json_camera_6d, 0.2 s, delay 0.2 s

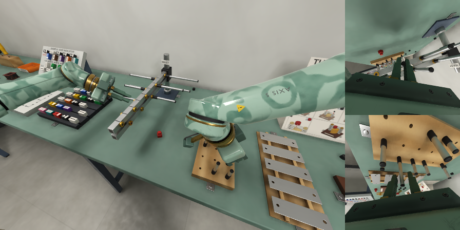R 186 112 378, 57 53 63, -17 -67 72, 28. L -194 -72 544, 85 36 38, 28 -93 25, 9. Base. Head 17 43. Camera 432, 0 -73 -68
{"right": {"position": [0.186, 0.112, 0.378], "rotation": [-0.801, 0.521, 0.294, -0.170, -0.670, 0.722], "gripper": 0.028}, "left": {"position": [-0.194, -0.072, 0.544], "rotation": [-0.443, 0.104, 0.890, 0.284, -0.926, 0.249], "gripper": 0.009}, "base": [0.000, 0.000, 0.000], "head": [0.299, 0.750]}

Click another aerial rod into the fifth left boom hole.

{"right": {"position": [0.188, 0.113, 0.378], "rotation": [-0.803, 0.519, 0.293, -0.170, -0.671, 0.721], "gripper": 0.028}, "left": {"position": [-0.197, -0.072, 0.545], "rotation": [-0.432, 0.106, 0.896, 0.292, -0.923, 0.250], "gripper": 0.000}, "base": [0.000, -0.001, -0.003], "head": [0.300, 0.749]}
